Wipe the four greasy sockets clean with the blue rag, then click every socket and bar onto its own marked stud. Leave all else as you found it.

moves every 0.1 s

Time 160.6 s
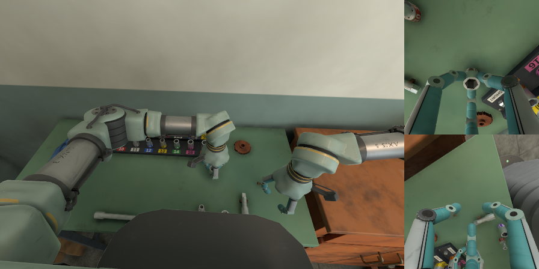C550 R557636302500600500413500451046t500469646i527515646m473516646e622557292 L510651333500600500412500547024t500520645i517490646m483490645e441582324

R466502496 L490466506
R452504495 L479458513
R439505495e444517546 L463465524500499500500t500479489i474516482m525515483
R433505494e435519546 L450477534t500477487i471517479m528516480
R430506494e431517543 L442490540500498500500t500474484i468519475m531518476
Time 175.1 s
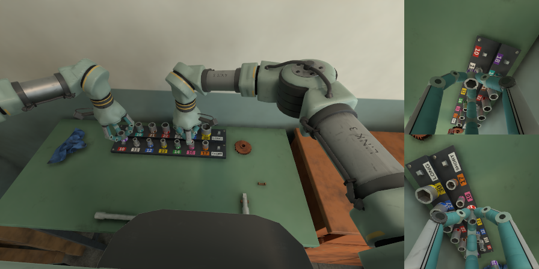C550 R488629353500600499419500441009t500489644i511507645m488508646e550554322 L426629357500600500431500573019t500516645i515491645m484491645e382557302

hold
B500501500
B500506500
B500515500
B500526500
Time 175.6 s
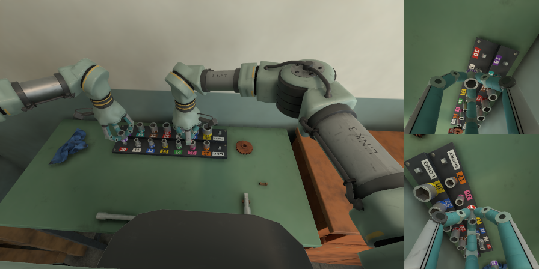C550 R487629353500600499419499441009t500489644i511507645m488508646e549554322 L425628357499600500431499573019t500516645i515491645m484491645e381557302

B500536500
B500545500
Rt499519489i460483460m541479455 B500552500
B500557500
B500560500
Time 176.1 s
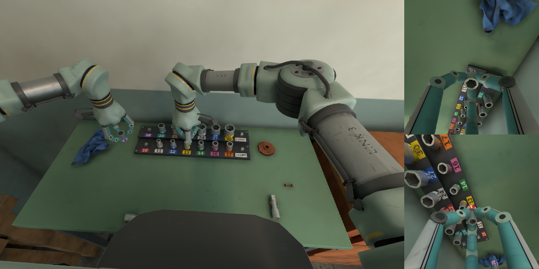C550 R488629353500600499419500441009t500489645i511507645m488508645e553554322 L426629357500600500431500573019t500516645i515491645m484491645e385557302

B500562500
B500562500
B501561500
B501557500
B500551500
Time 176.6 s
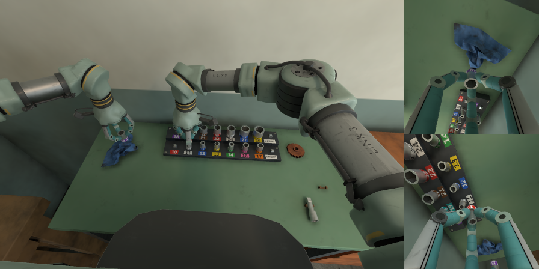C550 R489629353500600499419500441009t500489645i511507645m488508645e554554322 L426629357500600500431500573019t500516645i515491645m484491645e386557302

B500544500
B500536500
B500527500
Lt499478487m529518478 B500516500
hold
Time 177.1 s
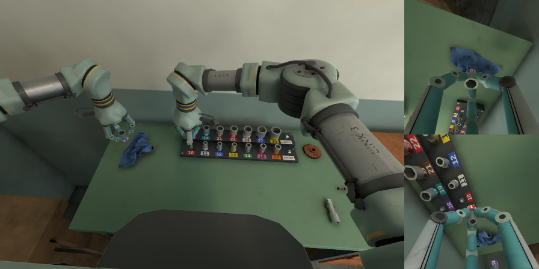C550 R489629353500600499419500441009t500489645i511507645m488508645e553554322 L427629357500600500431500573019t500516645i515491645m484491645e385557303

hold
Rt499518490m541480456
hold
hold
hold
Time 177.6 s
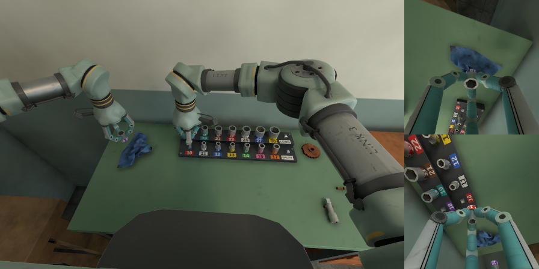C550 R488629353500600499419500441009t500489645i511507645m488508645e549554322 L426628357500600500431500573019t500516645i515491645m484491645e382557302

hold
hold
hold
R503494500
R502494502499500501500
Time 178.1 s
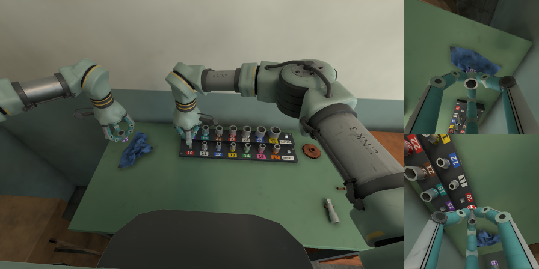C550 R488628353500600499419500441009t500489645i511507645m488508645e550554322 L426629357500600500431500573019t500516645i515491645m484491645e382557302

R502506508498500502500 L500498498
R503523515497500503500t499518490i460484461m540480456
R504538519497500504500
R505543521497500505500 Lt499477487m529519477
R505536516498501504500
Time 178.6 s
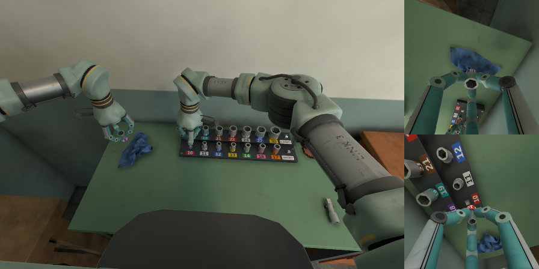C550 R489639360496600495420493441009t500489645i511507645m488508645e548561321 L426629357500600500431500573019t500516645i515491645m484491645e382557302

R504526509t499517490
R502513502
R502505499500500500500
Rt499518491m541480455
hold
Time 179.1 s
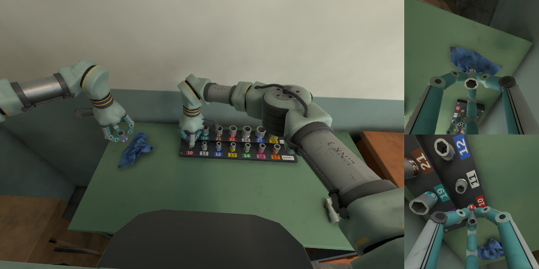C550 R490645361494600494419492441010t500489645i511507645m488507645e545566320 L426629357500600500431500573019t500516645i515491645m484491645e382557302

hold
Rt499517490m540481457
R501499498501499500500t499516491i461485463m539481459
R500500498501498499500t499515492i462485465m539482460
R500503497502497498500t499515492
R499505497502496497500t499515492m539482461
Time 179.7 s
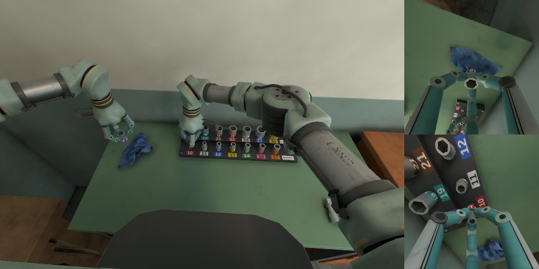C550 R489645361495600495420493440010t500489645i511507645m488508645e544567320 L426629357500600500431500573019t500516645i515491645m484491645e382557302

R499508497502496498500
R500510497t499514492i462486465
R501513498501499499500
R502514498
R503515497t499518490i467485470m541482457
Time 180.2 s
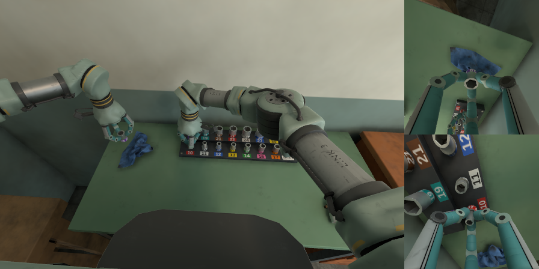C550 R489649362497600497422496437009t500487646i506507642m488507645e542569320 L426629357500600500431500573019t500517645i515491645m484491645e382557302

R503516497t499522487i466484467m544479448
R503517497t500533475i468478468m539478461 L501499500
R503517497t500533474i467478467m539478460
R503512497i467478466
R504506498t500533474i466477463m540477456
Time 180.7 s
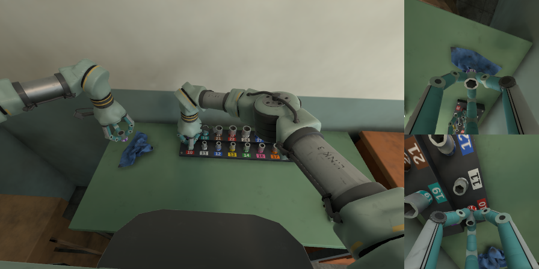C550 R488650363497600497422496437008t500489644i507508642m488507645e541570321 L426629358500600500431500573019t500516645i515491645m484491645e382557304

R504502498i465476462m541476455
R503498498t500533474
R503496498
hold
hold
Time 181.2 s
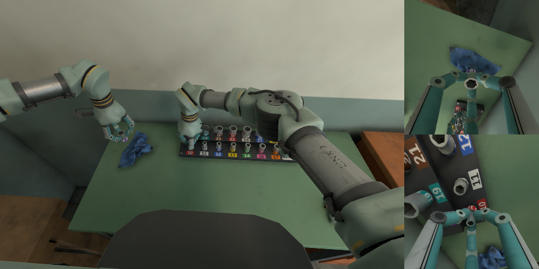C550 R489650361497600497422496437008t500489644i506508642m487507646e542569319 L426629357500600500431500573019t500517645i515491645m484491645e383557302

hold
R505499496507500504500
R506501494512500507500
R506504494512500508500
R505508495
